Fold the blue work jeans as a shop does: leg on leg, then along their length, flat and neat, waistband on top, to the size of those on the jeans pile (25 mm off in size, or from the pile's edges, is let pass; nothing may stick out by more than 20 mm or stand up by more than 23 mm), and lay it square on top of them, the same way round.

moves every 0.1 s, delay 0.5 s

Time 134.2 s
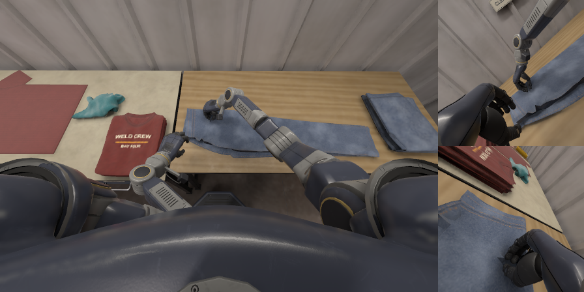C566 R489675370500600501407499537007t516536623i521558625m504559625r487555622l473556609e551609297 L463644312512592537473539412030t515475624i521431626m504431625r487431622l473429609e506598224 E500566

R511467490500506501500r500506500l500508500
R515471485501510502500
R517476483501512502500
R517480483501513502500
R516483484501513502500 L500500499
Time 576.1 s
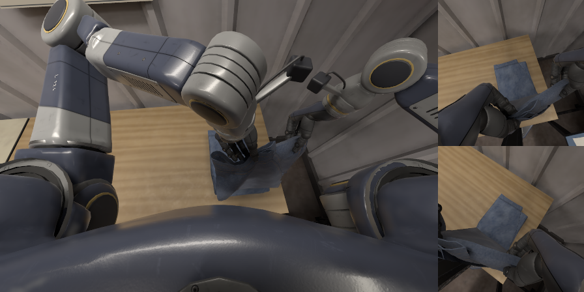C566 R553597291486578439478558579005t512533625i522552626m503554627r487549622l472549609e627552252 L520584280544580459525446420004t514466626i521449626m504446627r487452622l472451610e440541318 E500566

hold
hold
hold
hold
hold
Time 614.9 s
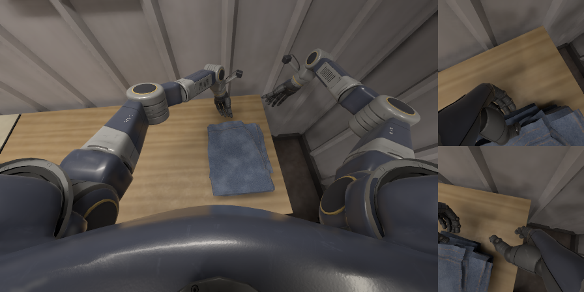C566 R565644365456569442500564577043t573584588i526637604m504646609r484631610l464610598e600576298 L515659364536572440507434425024t515472624i521434625m504434626r487434622l473432609e452581314 E500566

R499498490506495502500 L498492498
R499497487508493502500 L497489498501499500500
R499498484509491502500m500501498 L496487497501498499500
R498498482510490503500m500502497 L494485496501498499500
R497498482511489504500e514506478 L492485497501498499500
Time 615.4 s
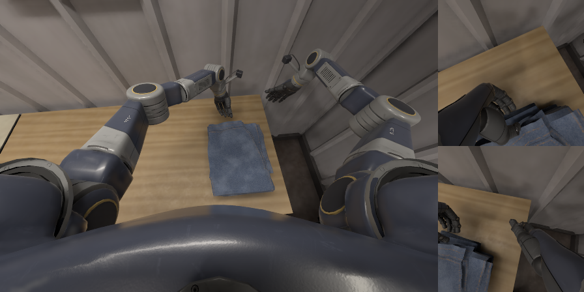C566 R565644364457569443499563577030t556604574i527643597m504654602r482645598l460623585e601577296 L515659364536572440507434425024t515472624i521434625m504434626r487434622l473432609e451580314 E500566

R496498482512489504500m500503497 L491486497501498498500
R495498483511490503500 L491486496501498498500e483492501
R495498485511490503500m500503496 L490486496501497499500
R496499485511489503500 L489487496501497498500
R495499486511489503500m500500499 L489488495501497498500
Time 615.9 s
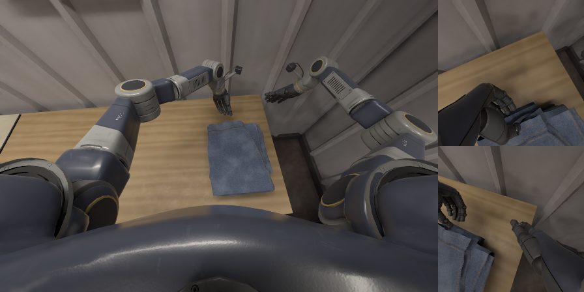C566 R565643357462577449483549586028t556604574i527643597m505651605r482645598l460623585e610580284 L514652363538573443509436424024t515472624i521434625m504434626r487434622l473432609e443578315 E500566

R494500487511489504500m500499501 L486488493502496498500
R493502487511489504500 L482488489502496498500
R492504487512489503500 L478487485501496497500
R492506487512489503500 L474487482501495497500
R491507487511490503500e496513486 L472488479501495497500e462495483
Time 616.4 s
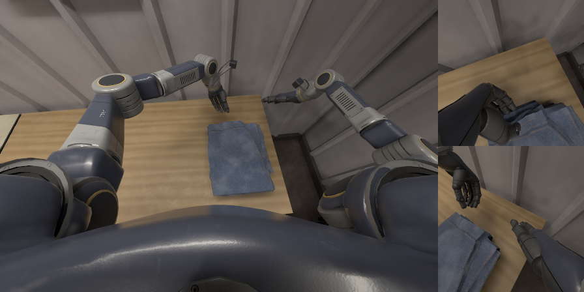C566 R563643349467586460460525588030t556604574i527643597m505654601r482645598l460623585e614586272 L508644362544573447511437423024t515472624i521434625m504434626r487434622l473432609e431574315 E500566

R490508488511490503500e495512488 L471489476501495497500e462494480
R491509489511489503500 L471490475501494497500
R490510489511489503500 L471491475502494497500
R489510489511489504500 L471493474501495497500
R489511489511489504500 L472495474501495497500
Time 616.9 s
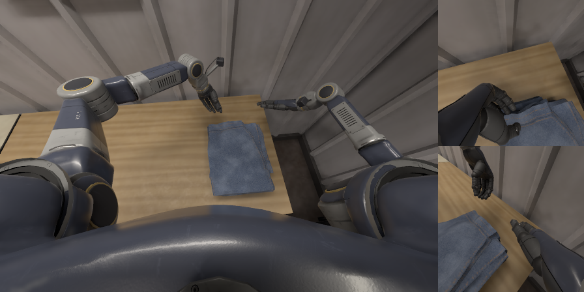C566 R560646343468591472443505582029t556604574i527643597m505653602r482645598l460623585e613594262 L498638355551572454515439422024t515472624i521434625m504434626r487434622l473432609e412572308 E500566

R489511489511489503500 L475498474501495497500e473501468
R487511489511489503500 L477499474501496497500e476500468
R486512490511489503500 L477500474501496497500e478500466
R486512490511490503500 L478500473501496497500e479502462
R485513490512490503500 L478500472501496497500e482503460
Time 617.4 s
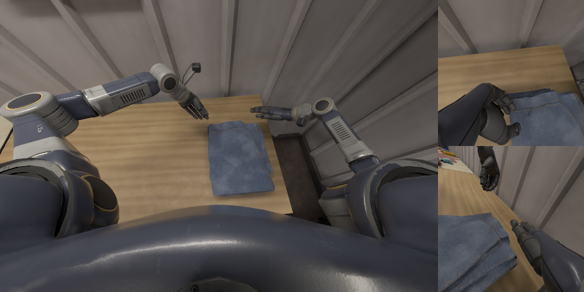C566 R555652338467593486427484567029t556604574i527643597m505653602r482645598l460623585e608604255 L482634342560571462521441422024t515472624i521434625m504434626r487434622l473432609e392572292 E500566

R484514490512489503500 L478500470501495497500e484502456
R484514490511489503500 L481500471502496498500e487501457
R484514491509490503500 L483500472501497498500e491499460
R486512493508492502500 L487500476501497498500e494498465
R490509495506494502500 L490500482
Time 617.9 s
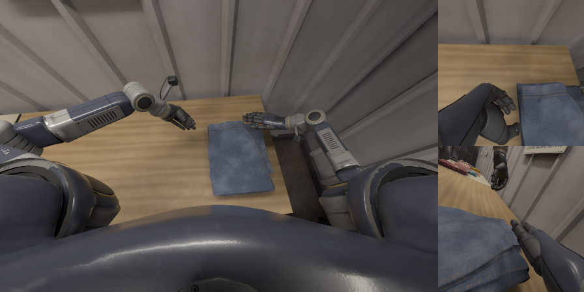C566 R547658334463593499417467545029t556604574i527643597m505653602r482645598l460623585e602611250 L470633328567568470524441423024t515472624i521434625m504434626r487434622l473432609e380573271 E500566

R494506496504497501500 L494500488500499499500
hold
R499500499500500500500
hold
hold
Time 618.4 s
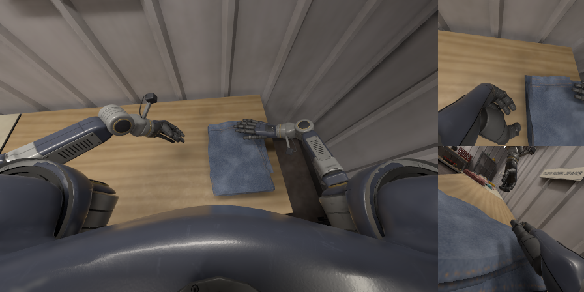C566 R539666330457590509413456522029t556604574i527643597m505653602r482645598l460623585e596616250 L461634314572565477528442423024t515472624i521434625m504434626r487434622l473432609e375572250 E500566

L500499499
hold
hold
hold
L501500499
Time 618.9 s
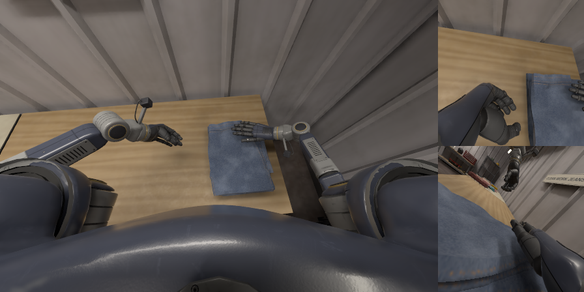C566 R537667330457590510413455520029t556604574i527643597m505653602r482645598l460623585e595616249 L459634313573565477528442423024t515472624i521434625m504434626r487434622l473432609e375572248 E500566

hold
L501500499
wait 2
R501500499
R501502499
R500504499
R500505499
R500505500
R500505500
R501505499
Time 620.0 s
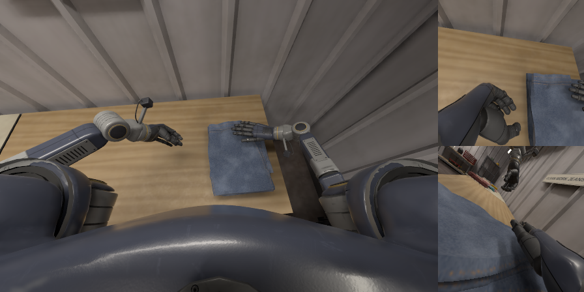C566 R538667330457590510413455520029t556604574i527643597m505653602r482645598l460623585e595617249 L460634313573565477528442423024t515472624i521434625m504434626r487434622l473432609e375572248 E500566

R501505499
R501505499
R500505499
R500505500
R501505500
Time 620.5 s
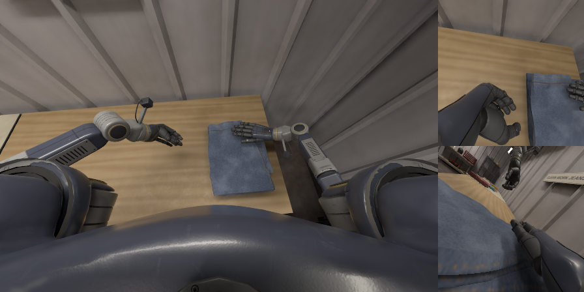C566 R537670330457590510413455520029t556604574i527643597m505653602r482645598l460623585e594617250 L460634313573565477528442423024t515472624i521434625m504434626r487434622l473432609e375572248 E500566

R500505499
R500505499
R500505499e502499504 L500500499
R500505499
R501505499
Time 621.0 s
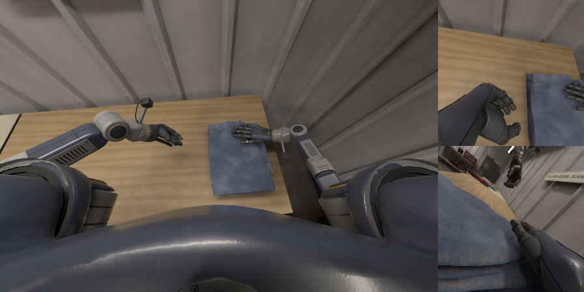C566 R538673330457590510413455520029t556604574i527643597m505653602r482645598l460623585e593618251 L460634313573565477528442423024t515472624i521434625m504434626r487434622l473432609e375572248 E500566

R501505500
R500505499
R500505499
R501505499
R501506499
